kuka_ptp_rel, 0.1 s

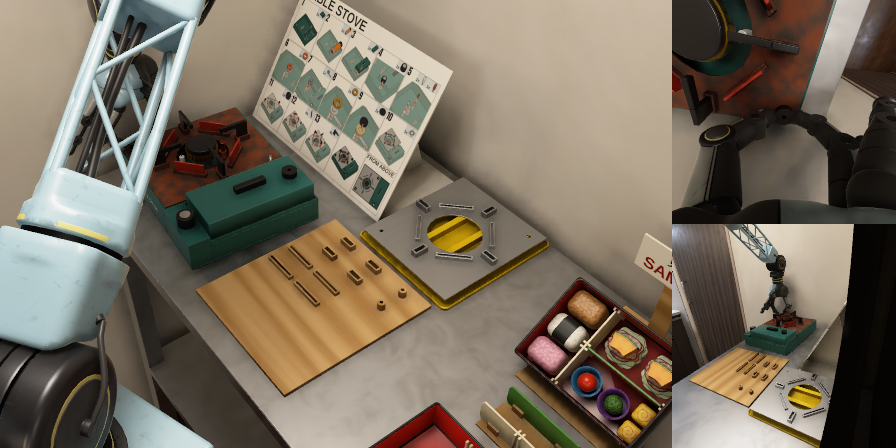R joints -17 57 37 83 -36 49 -102, 659 516 94, -1 9 -100, -96 26 3, 21, tips 0 -23 175, 30 117 164, 0 21 177, -30 115 165. Torso joints 589. Camera -116 -457 969, 61 41 -68, 56 -83 1

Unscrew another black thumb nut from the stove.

PTP_REL {A1 1.02, A2 0.94, A3 2.00, A4 -0.25, A5 -2.07, A6 0.92, A7 -8.78}
GRIP(6.1)
SET_index({index_x 0.0, index_y -3.7, index_z 3.0})
SET_ring({ring_x 0.0, ring_y -4.1, ring_z 2.5})
